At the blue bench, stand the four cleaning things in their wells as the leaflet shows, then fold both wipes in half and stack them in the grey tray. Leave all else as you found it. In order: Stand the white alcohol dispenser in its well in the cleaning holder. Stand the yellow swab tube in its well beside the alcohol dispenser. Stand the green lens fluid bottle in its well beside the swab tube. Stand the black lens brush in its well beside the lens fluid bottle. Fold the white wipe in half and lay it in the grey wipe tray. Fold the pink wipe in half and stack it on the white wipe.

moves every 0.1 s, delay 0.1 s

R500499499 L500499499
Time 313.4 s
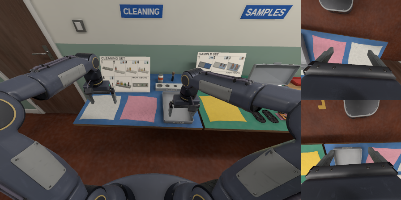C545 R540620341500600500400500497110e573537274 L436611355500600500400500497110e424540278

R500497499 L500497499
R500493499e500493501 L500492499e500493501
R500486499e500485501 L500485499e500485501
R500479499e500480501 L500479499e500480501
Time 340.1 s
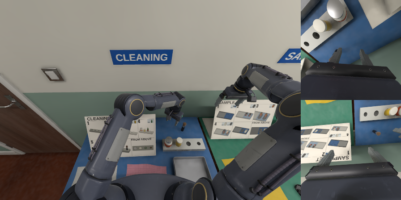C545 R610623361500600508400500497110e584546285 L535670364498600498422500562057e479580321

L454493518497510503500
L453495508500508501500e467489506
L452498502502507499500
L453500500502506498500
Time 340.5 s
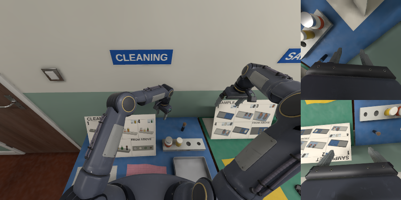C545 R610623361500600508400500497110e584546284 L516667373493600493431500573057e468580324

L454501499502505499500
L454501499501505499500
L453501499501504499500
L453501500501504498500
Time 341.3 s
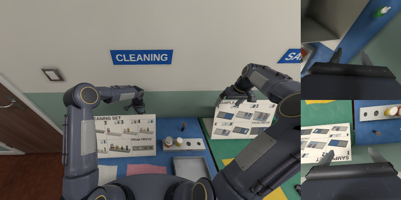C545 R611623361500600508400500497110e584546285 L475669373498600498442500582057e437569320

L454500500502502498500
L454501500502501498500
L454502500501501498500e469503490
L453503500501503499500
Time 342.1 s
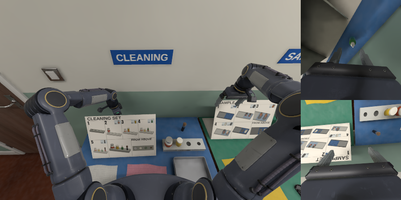C545 R611623361500600508400500497110e585546285 L439673374503600502448500585057e414569312

hold
hold
hold
hold
L500511500
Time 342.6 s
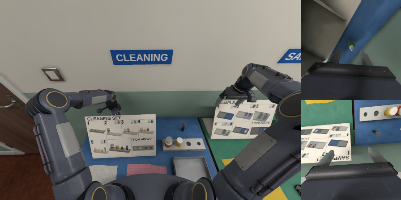C545 R611623361500600508400500497110e585546285 L438675373503600501448500585057e414570312

L501523500
L501532500
L500534500
L500530499
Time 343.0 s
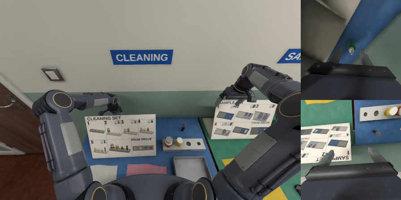C545 R611623361500600508400500497110e585546285 L438683374503600501448500585057e415575316

L500522499
L500512499
hold
hold
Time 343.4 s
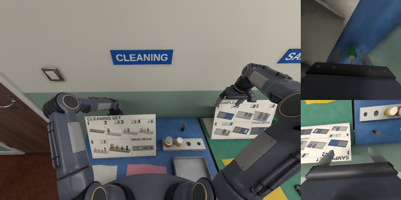C545 R611623361500600508400500497110e585546285 L438694374503600501448500585057e415581320

L499498499500500500460
L499499499500500500460
L500499499501500500460
hold
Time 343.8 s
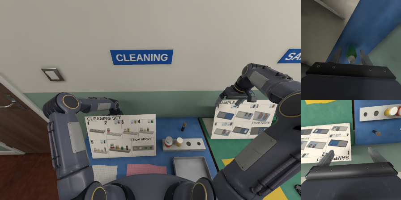C545 R611623361500600508400500497110e585546285 L438694374503600501448500585057e415581320

hold
L500500499500500500460
L500500499500500500469
hold
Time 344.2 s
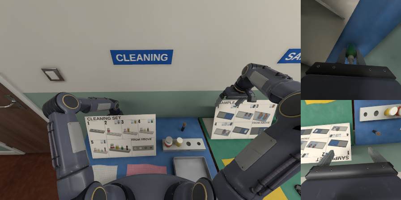C545 R611623361500600508400500497110e585546285 L438694374503600502448500585028e415581320

L500497499
L501486499
L504473499
L516467500500498500500
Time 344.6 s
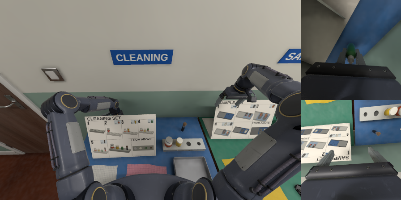C545 R611623361500600508400500497110e585546284 L439690374502600502448499585027e415579319

L530468500499497500500
L538473502499496500500
L543477503500495499500
L544479501500495500500
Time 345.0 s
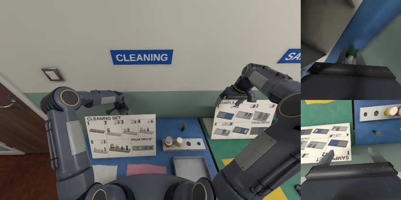C545 R611623361500600508400500497110e585546285 L452677375503600502443500582027e421572317

L543480499500495500500
L544481499500495499500
L545481497500495500500e523497503
L544483495500495500500
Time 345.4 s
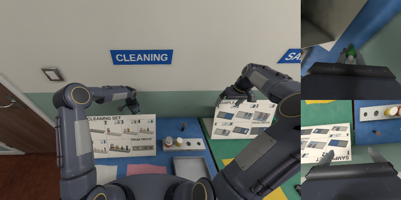C545 R611623361500600508400500497110e585546285 L472668375503600502437500578027e433568318

L544484494501495500500
L544486493500494500500
L545488491500494499500
L546490490500494499500
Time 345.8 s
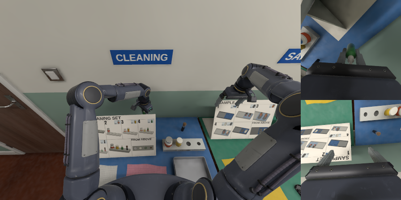C545 R611623361500600508400500497110e584546285 L492662373502600502430500572027e444566319

L545493488500494500500
L544497485500494500500
L544500484501493499500
L547504481500493499500
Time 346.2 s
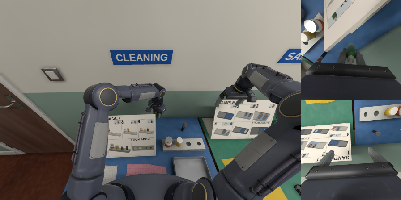C545 R611623361500600508400500497110e584546285 L512660367502600502424500565027e457566318

L548506479500493500500
L548507476500492500500
L547508474500492499500
L545509472501492499500
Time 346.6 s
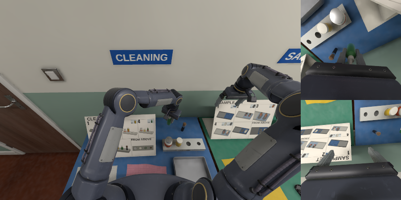C545 R610623361500600508400500497110e584546285 L534663358502600502417500555027e473569316

L543509470501491500500
L542509467500491500500
L540510465500492499500
L536514465500493499500e529514488
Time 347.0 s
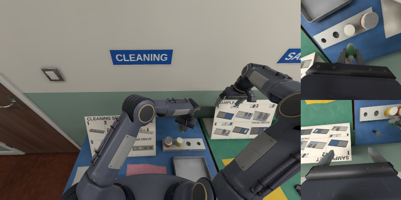C545 R610623361500600508400500497110e584546285 L554668345501600503410500544027e489573311

L531519469500494500500
L520523479500496500500
L509522490500498499500
L501513497
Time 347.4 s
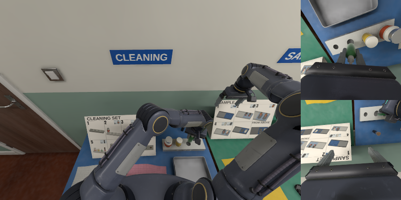C545 R610623362500600508400500497110e584546285 L565676334501600503407499536027e500579306

hold
L499499499
hold
L499500499
L499507499
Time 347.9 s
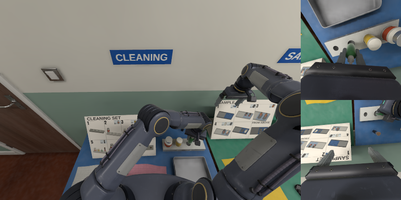C545 R610623362500600508400500497110e584546285 L566679334502600503407500536027e502581306

L499514500
L499515500
L498514500
L498514499
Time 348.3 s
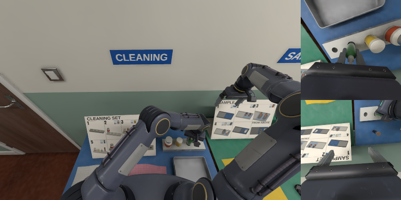C545 R610623362500600508400500497110e584546285 L566684334501600503407500536027e503584307

L499514499
L499513499
L499511499
L499507499
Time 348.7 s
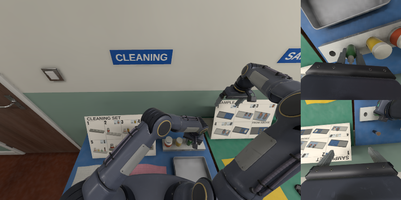C545 R610623362500600508400500497110e584546285 L566690334501600503407500536027e504588307

hold
hold
L499500500500500500513
hold
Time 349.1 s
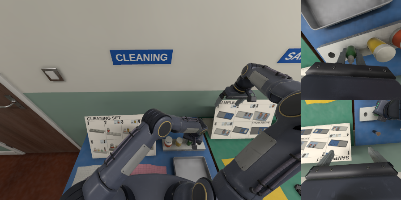C545 R610623362500600508400500497110e584546285 L566692334502600503407500536027e505589308

hold
L499500499
hold
hold
